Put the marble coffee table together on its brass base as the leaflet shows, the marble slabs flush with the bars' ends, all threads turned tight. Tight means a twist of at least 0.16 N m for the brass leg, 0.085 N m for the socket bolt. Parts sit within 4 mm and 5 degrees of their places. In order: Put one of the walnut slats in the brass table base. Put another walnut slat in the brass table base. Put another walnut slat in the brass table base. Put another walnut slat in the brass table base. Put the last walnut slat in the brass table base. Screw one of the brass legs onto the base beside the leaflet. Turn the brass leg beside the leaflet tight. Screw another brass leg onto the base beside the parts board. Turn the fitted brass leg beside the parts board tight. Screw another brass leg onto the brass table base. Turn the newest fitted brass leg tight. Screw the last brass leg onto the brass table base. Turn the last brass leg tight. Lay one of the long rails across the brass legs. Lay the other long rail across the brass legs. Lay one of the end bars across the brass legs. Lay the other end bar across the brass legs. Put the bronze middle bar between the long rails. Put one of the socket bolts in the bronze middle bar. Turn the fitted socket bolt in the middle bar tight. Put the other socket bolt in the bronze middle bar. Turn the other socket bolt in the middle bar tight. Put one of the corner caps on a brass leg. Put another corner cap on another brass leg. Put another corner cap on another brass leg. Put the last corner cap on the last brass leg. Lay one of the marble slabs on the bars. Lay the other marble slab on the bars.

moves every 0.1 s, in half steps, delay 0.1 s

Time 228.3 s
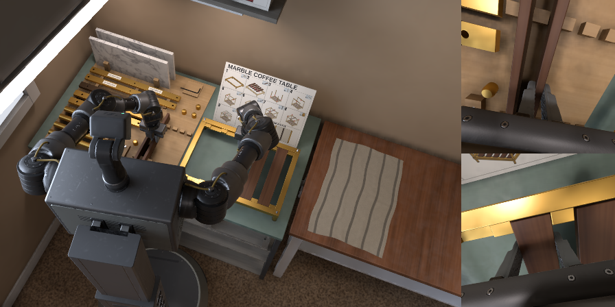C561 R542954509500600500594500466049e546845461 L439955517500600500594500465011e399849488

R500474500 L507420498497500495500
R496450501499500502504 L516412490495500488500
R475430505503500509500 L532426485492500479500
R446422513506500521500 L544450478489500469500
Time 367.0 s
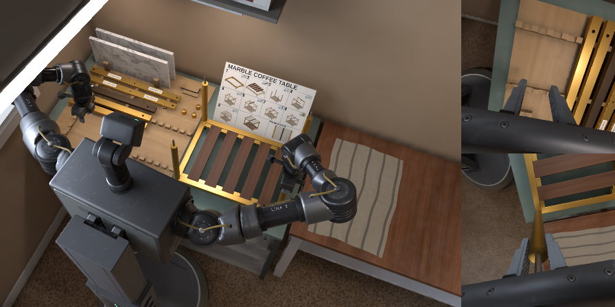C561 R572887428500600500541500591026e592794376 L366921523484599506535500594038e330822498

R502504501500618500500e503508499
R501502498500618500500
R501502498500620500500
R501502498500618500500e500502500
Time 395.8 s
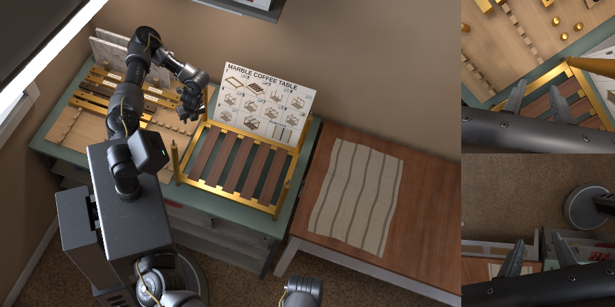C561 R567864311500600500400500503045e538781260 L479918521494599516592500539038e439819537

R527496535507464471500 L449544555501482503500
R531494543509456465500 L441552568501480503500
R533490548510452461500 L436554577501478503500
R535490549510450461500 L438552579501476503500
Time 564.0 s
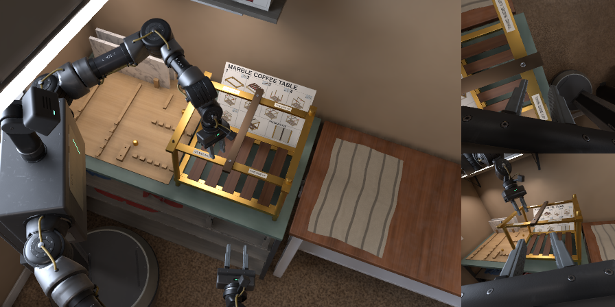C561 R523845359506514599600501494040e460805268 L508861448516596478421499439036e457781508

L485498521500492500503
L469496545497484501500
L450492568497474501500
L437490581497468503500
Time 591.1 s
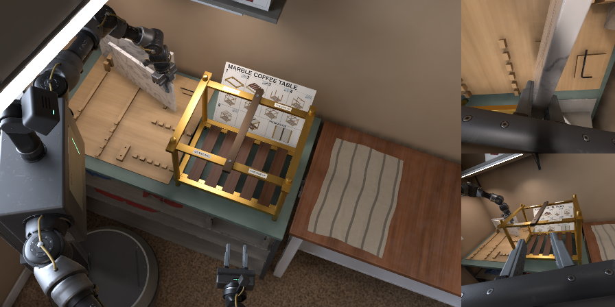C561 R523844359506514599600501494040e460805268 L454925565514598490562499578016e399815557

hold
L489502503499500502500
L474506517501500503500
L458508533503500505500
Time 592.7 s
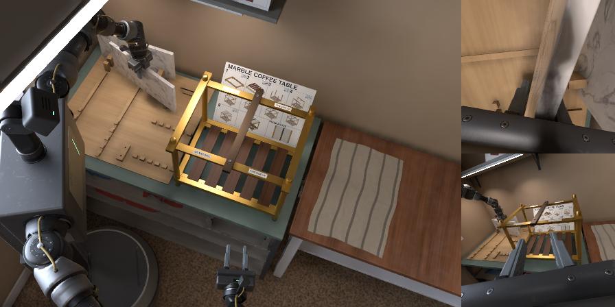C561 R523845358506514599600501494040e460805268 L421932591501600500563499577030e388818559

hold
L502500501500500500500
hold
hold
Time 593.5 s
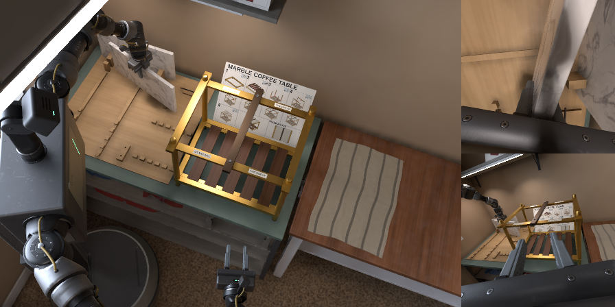C561 R523845358506514599600501494040e460805268 L420931591502600503563497578016e388817559

L482506478520502481500
L482506478523502480500
L482508478521502479500
L484508478523502480500
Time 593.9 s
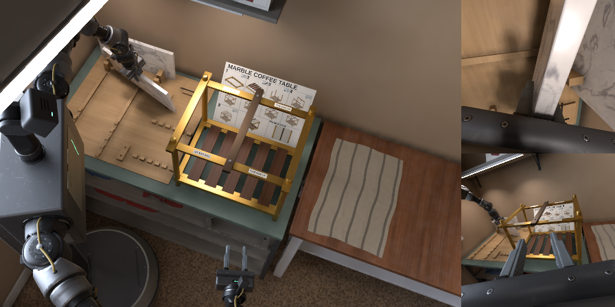C561 R523844358506513599600501494040e460805268 L416932586515597520561474575016e373813561

L484510476524502478500
L484512476524502478500
L486512479521502479500
L486514477521502479500
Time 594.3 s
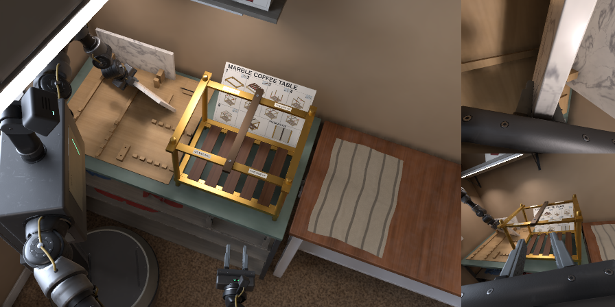C561 R523844359506514599600501494040e460805268 L411935580533585541554447566016e367815560

L488514477521502479500e513546493
L488516477521500479500e512562489
L488516479521500479500e510578482
L488518479522500482500e508586475
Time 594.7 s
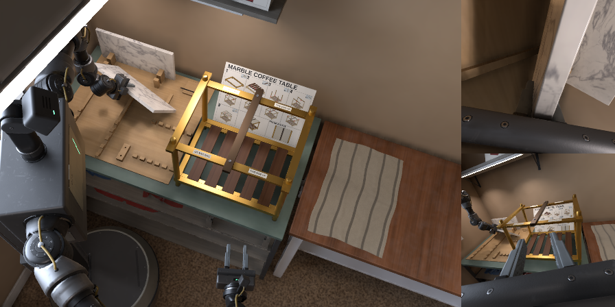C561 R523844359506514599600501494040e460805268 L409938576545571554546430554016e370824559

L488514479520498481500e502590467
L488502479520498481500e490580465
L487486481517498484500e484560470
L488468484515498486500e477536478
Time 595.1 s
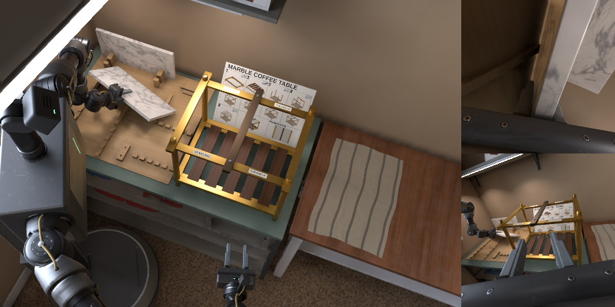C561 R523844359506514599600501494040e460805268 L406943572555554564535416541016e370846551

L491456489514498488500e459518485
L494452498517498484500e445516483
L496464501e459516485
hold
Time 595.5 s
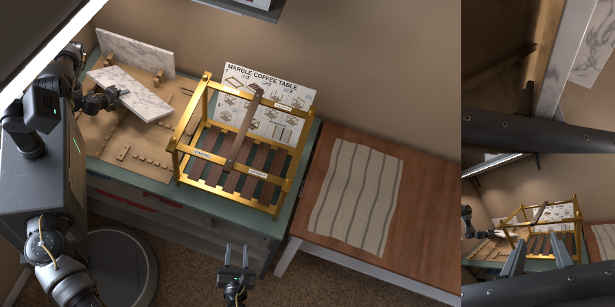C561 R523844359506514599600501494040e460805268 L404939571557549567531413537016e362850548

hold
L501480496
R499502491
R495502503504502514500 L509468490511498493500e486510491
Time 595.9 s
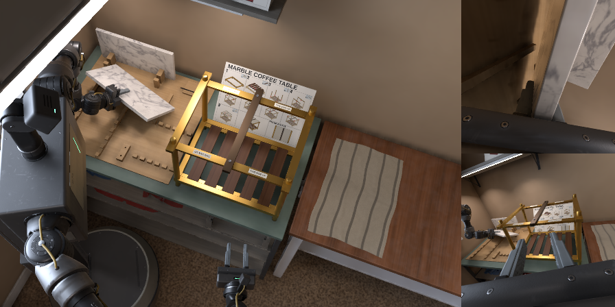C561 R524845360506514599600501494040e460805268 L404939571556549567531413538016e362849548

R493506521509506532500 L521452488511496491500e474508490
R493510544514508550500 L539432483514496488500e462508488
R492514558517512566500 L552420481514496483500e451512483
R493514569521514575500 L564406482516494482500e449518476
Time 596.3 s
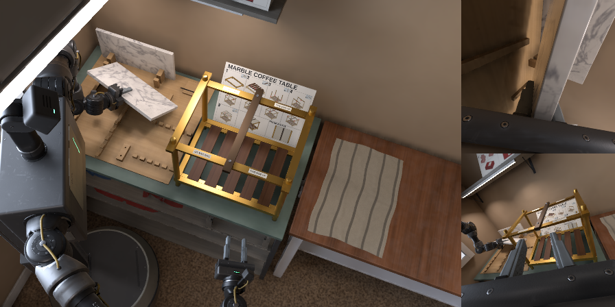C561 R523846367507509599596526491040e461808269 L409932569555546570530411535016e358849548

R491514569522514578500 L567396485516492482500e452524473
R491514569522514578500 L567390487516494482500e461528471
R491516569519514579500 L562374488514494481500e470530470
R491514569520514577500 L559370497515494479500e479528473
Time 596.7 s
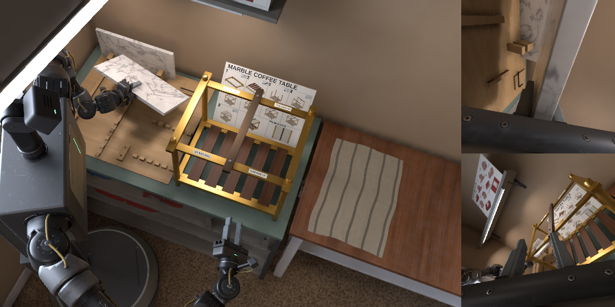C561 R522849383514501599567574490040e465818275 L422916567552540576525408531016e349852544

R491514569520512577500 L557374505516494482500e488532471
R491516569522514578500 L555382511514496483500e489534469
R493516569520514577500 L551382518513496485500e493536469
R491518569520514577500 L545378524513496485500e497536470
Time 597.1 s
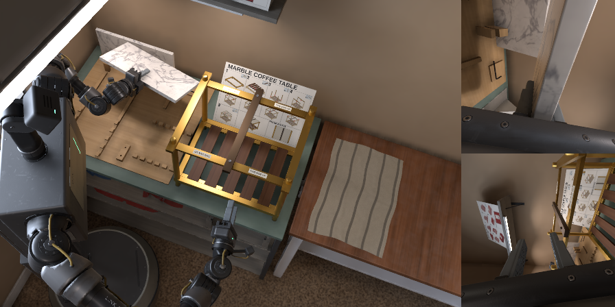C561 R521852399524497597517598499040e469826282 L433896569549535580520406529016e346856540

R490516566520514577500 L539376531515496486500e503538470
R489514555517512566500 L534376533512496487500e508536473
R491510543513508552500 L531378535512496489500e520538475
R495504522509506532500 L535376528e533526494
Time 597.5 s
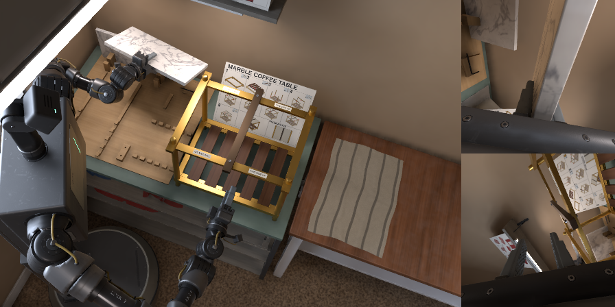C561 R520856413533499594469594512040e473834291 L441877576547534582518406529016e347862535

R497502503 L545380516512502489500e547502519
L560386496512510489500e552486529
L570394478513514491500e552486529
L576410457513520493500e554490521
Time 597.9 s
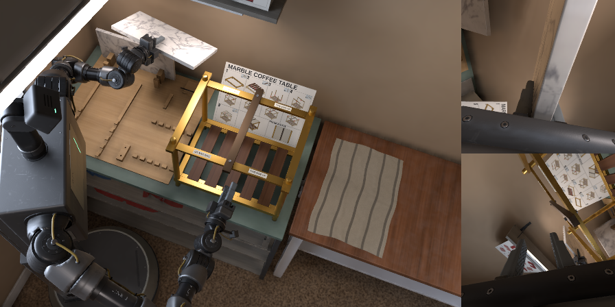C561 R520856416535500594460590515040e474836294 L452858580550533580516405528016e357863538

L578422443513522493500e549494517
L580440431511526491500e537494509
R495496490 L577450426511526491500e527494506
L577460421511528493500e524496505
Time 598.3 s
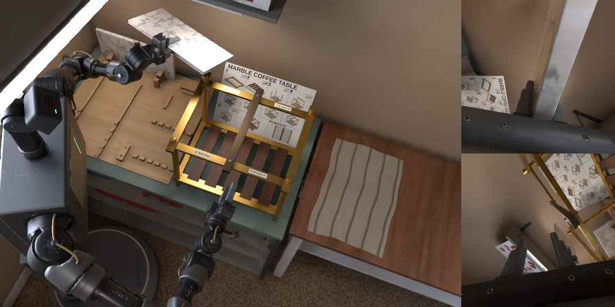C561 R520856416535500594460590515040e474836294 L469849568562532571520405525016e368860542

L572464422509528492500e524500503
L570466423509528490500e529502501
L569462425507530490500e538500499
L569458425507530492500e550498501
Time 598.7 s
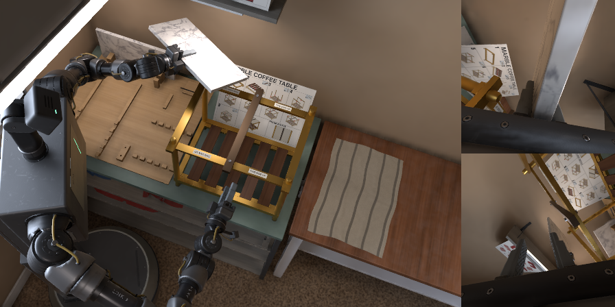C561 R520857416535500594460590515040e474836294 L487848549577531556525405518016e377862541

L568456423505528491500e559500497
L567448420505526491500e565502493
L564446415504528489500e565506485
L566448409502530488500e565508480
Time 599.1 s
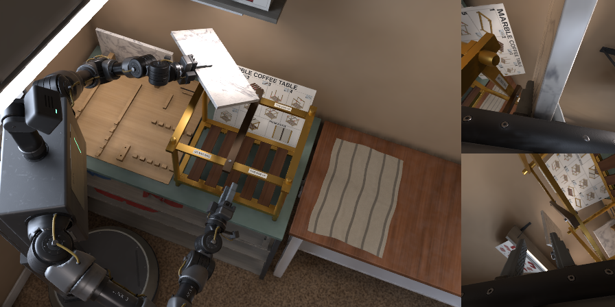C561 R520857416535500594460590515040e474836294 L501848536585532542529405514016e388863539

L564450407502528488500e566510476
L564448409504526489500e565508474
L565454405502528488500e563506473
L566458403500530487500e560506468
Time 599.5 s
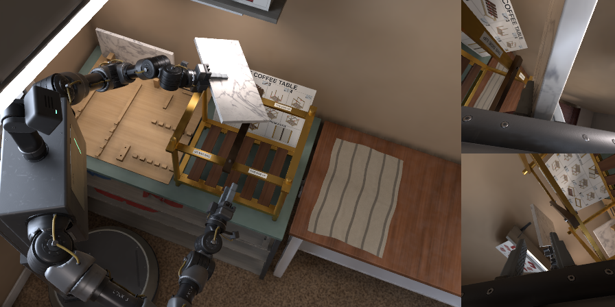C561 R520857415535500594460590515040e474836294 L516845519592532524531405507016e404863534

L564458402499530489500e561504466
L561456404501528490500e559500464
L560458401499530489500e559494464
L556460400499532489500e555492465
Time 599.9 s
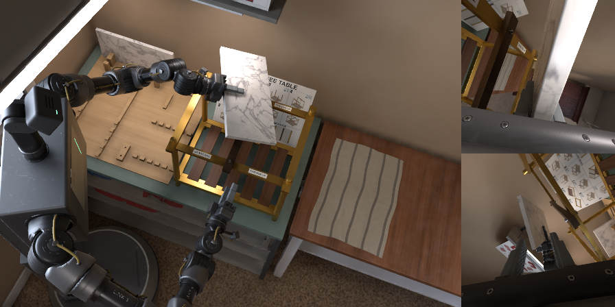C561 R520857415535500594460590515040e474836294 L533843499594534500534406500016e422860526

L551464403499534491500e554486467
L545464409500532494500e552482468
L539466416497532495500e549480471
L531478428497526495500e538486472
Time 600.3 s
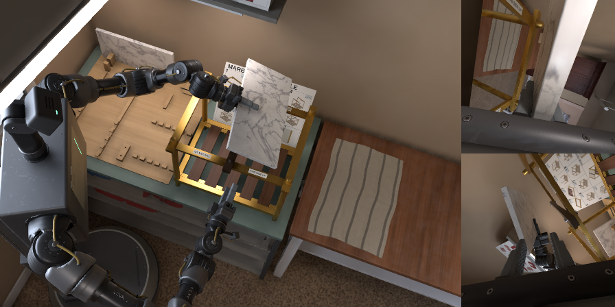C561 R520857415535500594460590515040e474836294 L543843483590538478537408492016e432855521

L527490441499518496500e527494473
L521508458499510496500e516504476
L517516474499504497500e507512479
L512518483497500497500e501516484
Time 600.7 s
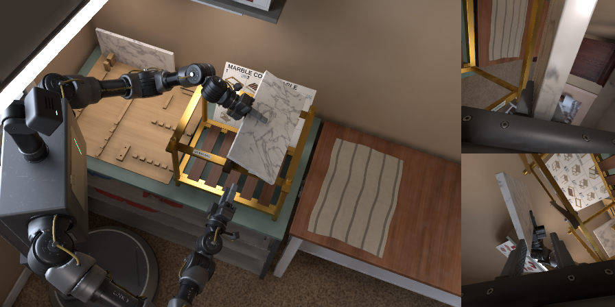C561 R520857415535500594460590515040e474836294 L550849474584543467540410485016e440851516

L509514486497498495500e498516485
L502498488496498492500e495516490
L495480488497500491500e493512496
L493466489e494510500
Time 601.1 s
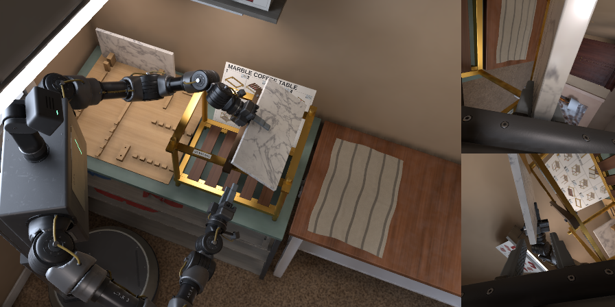C561 R521857415535500594460590515040e474836294 L553857473582548468545412484016e441852513

Le491510501
hold
L490470497496498486500
L491470495495500484500
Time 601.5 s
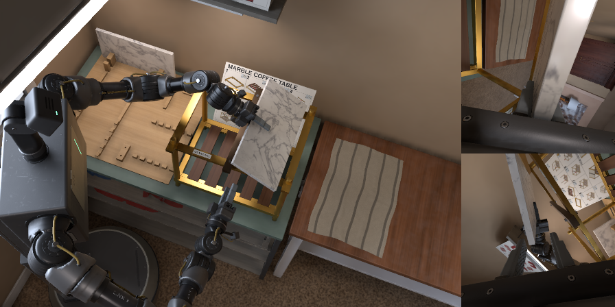C561 R520857415535500594460590515040e474836294 L553856472582547468544412484016e442852512

R487494496
R483492495 L490470497494500486500
R483490493
R487492494
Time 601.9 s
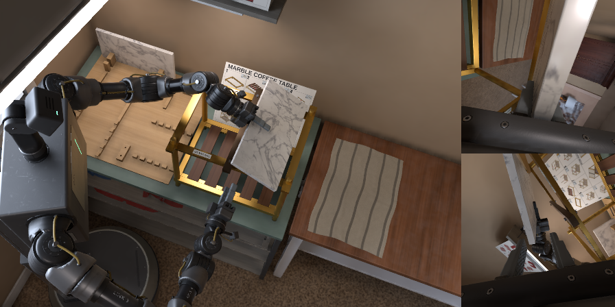C561 R519856415535500594460590515040e473836293 L553856472584544468542410485016e440854512

L490470497495500488500
L492470498
hold
L492474500
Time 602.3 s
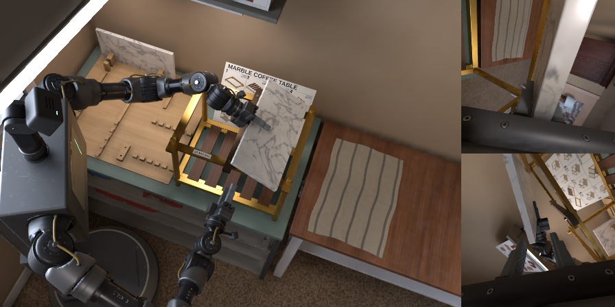C561 R519856415535500594460590515040e473836293 L553856472584544467541410486016e440854512

L492480498
R492494500 L495488496498498487500
R497494516 L497496495
R506496535501500498500 L497498495
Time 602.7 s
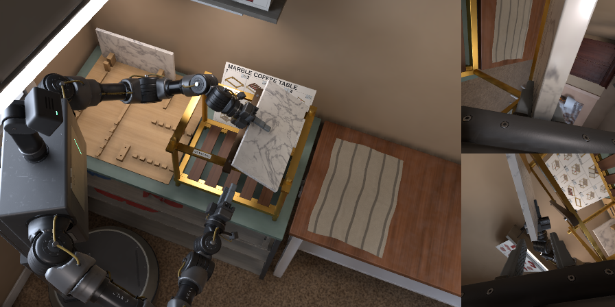C561 R520856416535500594460590515040e474836294 L554859472585543469541410485016e440856512

R513496554499500496500 L499494496
R516496564 L501490498
R512494556 L501486498
R507494544 L499484496495502490500
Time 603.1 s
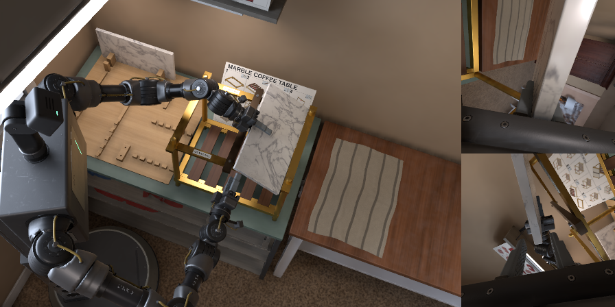C561 R524857428534500594461591515040e479838305 L556863472585543468540410485016e439857510

R504494533e513498538 L498484493
R504496526 L498482493
R503498516
hold
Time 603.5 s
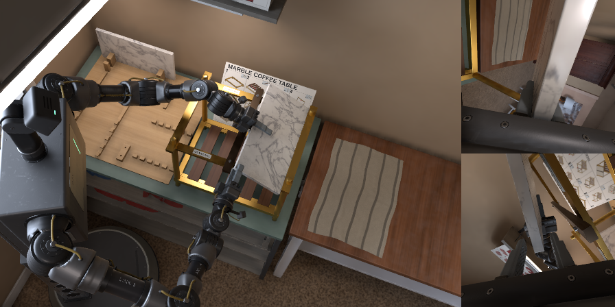C561 R526857435534500594461591514040e481838312 L556863472585542468539409486016e439857510

hold
R494494494500500500460
hold
hold
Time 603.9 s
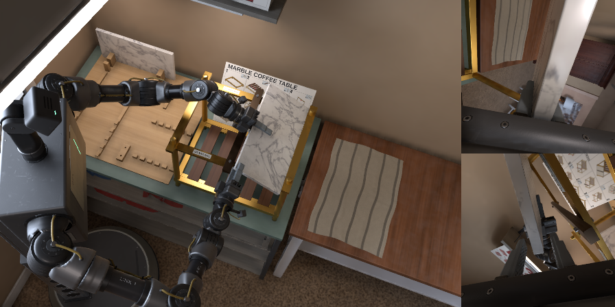C561 R526856434534500594461591514039e481838312 L556863472585542468539409486016e439857510

hold
hold
R495498496
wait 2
L500492492499502502524
hold
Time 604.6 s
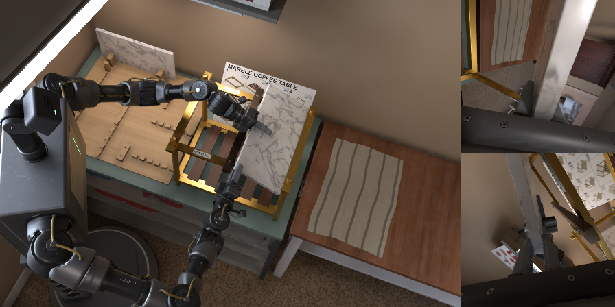C561 R526856434535500594461591514016e481838312 L556863472585541468539409486016e439857510

hold
hold
L489502509
L475494528
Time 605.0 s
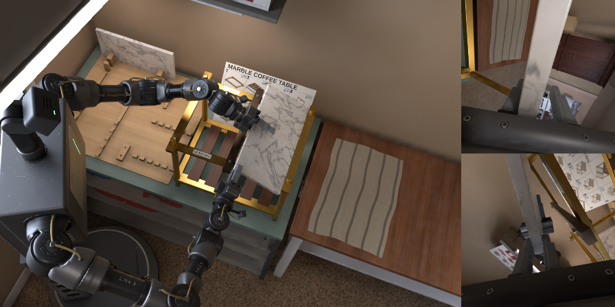C561 R526857434534500594462592514016e481838312 L556861471585541467538409486041e440856510

L458482554
L445472577
L437466589501498504495
L432466596500496508500
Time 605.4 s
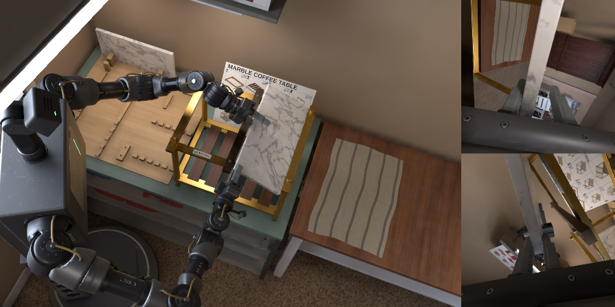C561 R526857434534500594462592514016e481838312 L549857482585541467539409486040e433854520

L431472600498486514500
L431482602497474522500
R498492499502500501500 L427494601496466528500
R497496501501500496500 L423498600495464530500
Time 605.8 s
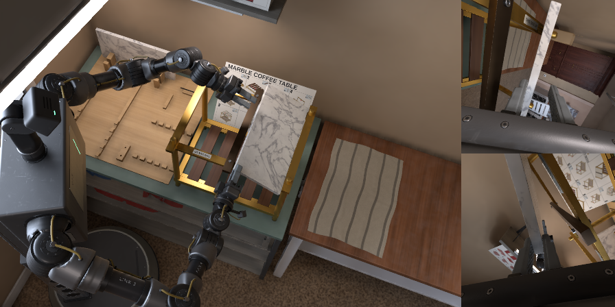C561 R526857434534500594463592513016e481838312 L538851500585546475546411492036e427850530

R497500503500500494500 L420502597493464529500e462440562
R496502505499500491500 L417504594492464527500e451422571
R498502508499500491500 L412510594492464527500e437412575
R499502510497502491500 L409512591490466524500e431414567
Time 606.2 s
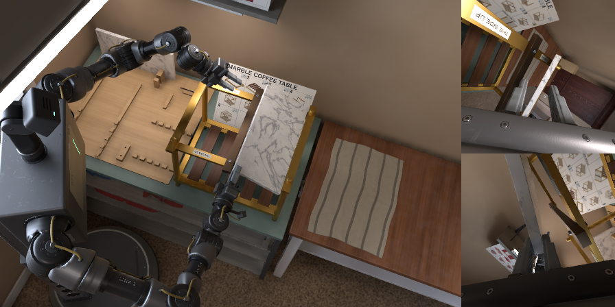C561 R525859435534500594467594512016e481839313 L523849519580560492561421510036e419839542

R500502513497502491500 L410516587487466521500e425418559
R502506513497502489500 L408522587485466521500e422426549
R500508513499500489500 L411528584486468519500e426438538
R500506513499500489500 L414536580484468518500e431458527
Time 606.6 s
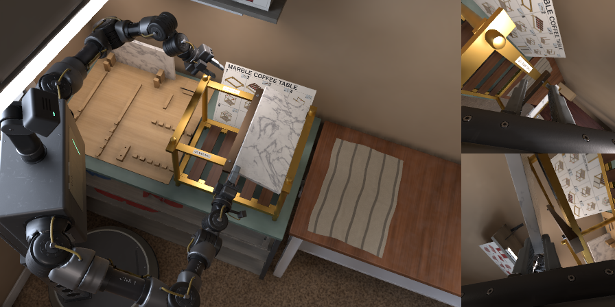C561 R525863436534501594475597508016e481841315 L503853538569572506567434534036e400820556

R501506511499500489500 L419546578482468517500e438476518
R500506513499500491500 L426556578482470517500
R500508513499500489500 L433562582482470517500
R502508513499500489500 L439560584480472517500
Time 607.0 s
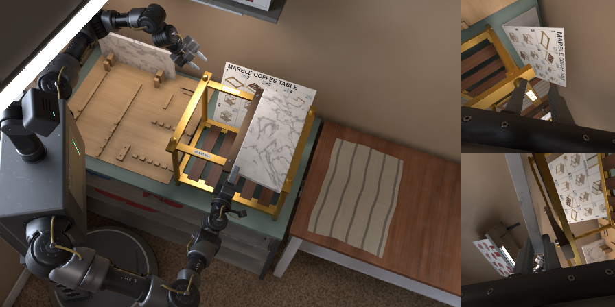C561 R525866437534501594482598506016e480842317 L489861552559580510565445553036e390817559

R502506513499500491500 L442556587478472516500
R503506511499500491500 L441550589476472516500
R501506511499500491500 L441542589476474516500
R501506509499500489500 L437538589476476516500
